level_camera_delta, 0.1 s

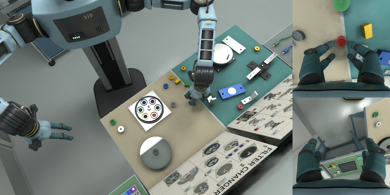R -422 761 190, 0 100 0, 96 0 28, 112, tips 19 -66 131, 19 66 131, -19 66 131, -19 -66 131. L 143 966 415, 0 100 0, 90 0 44, 31, tips 19 24 131, 19 -24 131, -19 -24 131, -19 24 131. Base. Camera 995, -9 91 40, 100 10 0

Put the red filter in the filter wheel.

R500500500 L500511500500500500491t500496500i500505500m500505500r500495500 B500500500
